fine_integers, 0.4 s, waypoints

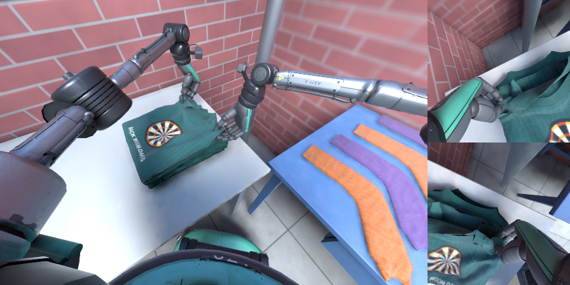R 464 71 905, -41 79 -46, 22 -40 -89, 0, tips 17 48 121, 23 60 126, 5 56 125, -12 52 122, -27 53 109. L 628 228 904, -46 33 -83, -67 49 56, 0, tips 15 -42 123, 21 -57 126, 4 -54 124, -13 -50 122, -27 -52 109. Base. Head 10 45. Camera 140 14 1272, 59 12 -80, 17 -98 -2
46387,7055,90478,-19968,-4930,2919,0,1737,4753,12109,2300,5964,12586,492,5645,12461,-1237,5172,12191,-2720,5321,10931,62847,22806,90437,12572,-24649,-7557,0,1493,-4177,12315,2067,-5671,12568,382,-5449,12432,-1282,-4995,12197,-2719,-5171,10932,0,0,0,1750,7841

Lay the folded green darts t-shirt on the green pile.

46716,6667,90038,-20016,-4935,2926,40,2119,7904,10004,1952,3380,11352,485,4582,11913,-1235,5154,12183,-2713,5317,10932,63238,22354,89821,12834,-24811,-7072,0,2108,-8089,9874,1939,-3040,11274,466,-4441,11909,-1281,-5069,12192,-2713,-5168,10933,3,1,-2,1753,7841
